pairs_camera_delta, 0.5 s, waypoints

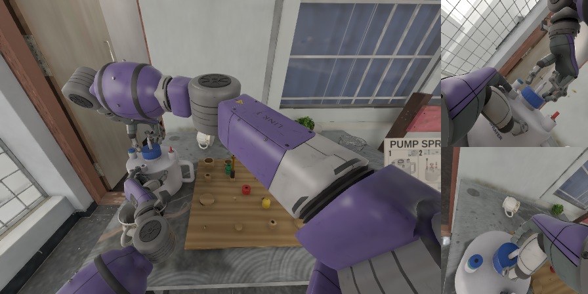R -246 -10 516, 0 86 51, 56 -43 71, 54, tips 15 13 124, 24 80 126, 6 83 126, -10 40 66. L -217 78 482, 8 -39 92, 98 22 1, 40, tips 16 -10 125, 16 -87 125, 6 -44 70, -10 -41 63. Base. Head -48 31. Camera 444, 0 -86 -51

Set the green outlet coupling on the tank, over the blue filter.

R: position x=+20 y=-58 z=+0 rotation rx=-0.2 ry=-10.0 rz=-5.9 grip=-14 thumb thumb_x=+0 thumb_y=+6 thumb_z=+0 index index_x=+0 index_y=-4 index_z=+0 middle middle_x=+0 middle_y=-5 middle_z=-1 ring ring_x=+0 ring_y=+0 ring_z=+0 | L: position x=+0 y=+1 z=+1 rotation rx=-0.1 ry=-0.3 rz=-0.5 grip=-3 thumb thumb_x=+0 thumb_y=-1 thumb_z=+0 index index_x=-1 index_y=+3 index_z=+0 middle middle_x=+0 middle_y=+0 middle_z=+1 ring ring_x=+0 ring_y=+0 ring_z=+0 | base forward=+0 left=+0 turn_left=+0.0 | head pan=+0.1 tilt=+0.0
